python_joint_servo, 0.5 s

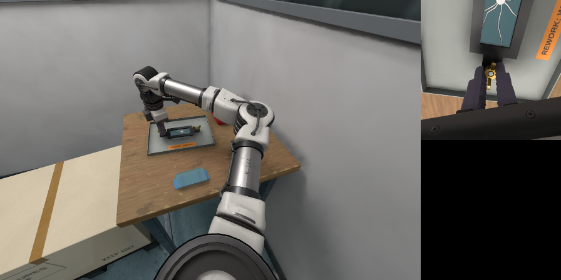R joints 19 97 -85 89 -83 95 -58, 740 245 36, 0 0 -100, -78 -62 0, 14. Torso joints 572. Base. Head 4 45. Camera 251 6 486, 70 5 -71, 7 -100 0
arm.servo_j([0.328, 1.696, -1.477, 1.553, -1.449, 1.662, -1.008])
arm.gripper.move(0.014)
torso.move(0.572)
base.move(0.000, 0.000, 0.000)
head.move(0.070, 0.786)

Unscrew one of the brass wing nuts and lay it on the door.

arm.servo_j([0.324, 1.687, -1.458, 1.549, -1.457, 1.682, -1.615])
arm.gripper.move(0.000)
